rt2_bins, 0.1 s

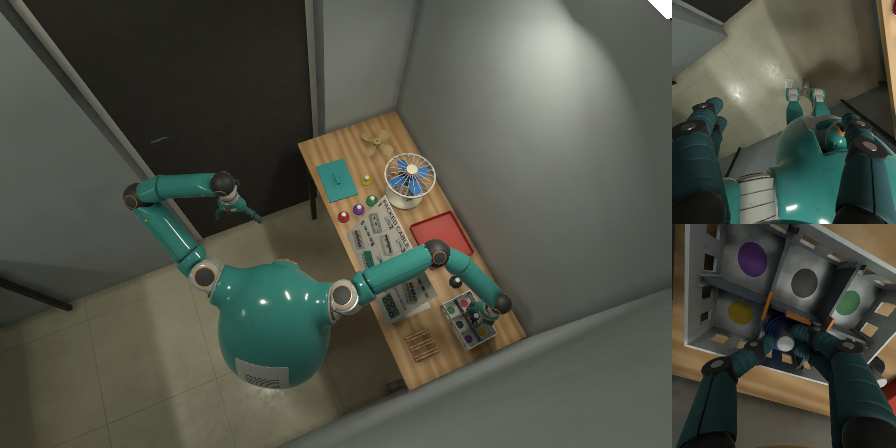R 150 -746 48, 2 2 -100, 49 87 3, 17, tips 0 -18 145, 12 15 147, -12 17 147. L 277 180 348, -1 0 -100, 0 -100 0, 126, tips 0 75 145, 12 -74 147, -12 -74 147. Base. Camera -266 -241 1681, 40 6 -92, 17 -99 1

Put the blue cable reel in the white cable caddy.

0 128 128 128 128 128 128 216 128 128 128 128 128 128 128 128 128 128 128 128 128 128 128 0 128 128 128 128 128 128 128 128 128 128 128 128
